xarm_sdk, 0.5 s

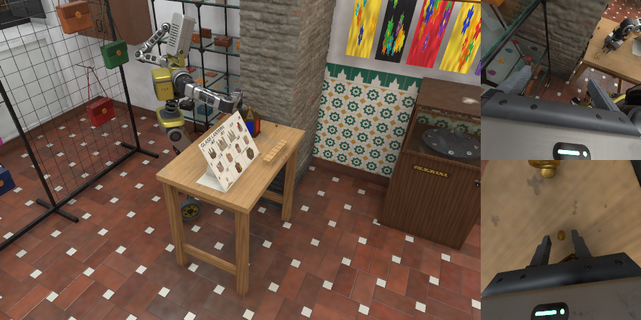R 384 -221 26, 0 0 -100, 98 18 0, 40. L 205 335 406, 66 -41 -63, -58 -81 -9, 110. Base. Camera -317 -2187 1223, 28 76 -59, 94 -35 -1
right.set_servo_cartesian([383.7, -220.7, 25.8, -179.8, 0.0, 100.3])
right.set_gripper_position(311)
left.set_servo_cartesian([204.6, 334.6, 406.0, -172.3, -50.4, -41.7])
left.set_gripper_position(850)
base.move(0.0, 0.0, 0.0)

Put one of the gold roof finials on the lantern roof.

right.set_servo_cartesian([384.8, -220.2, 20.7, -180.3, 0.0, 99.8])
left.set_servo_cartesian([204.7, 334.7, 405.9, -172.3, -50.4, -41.7])
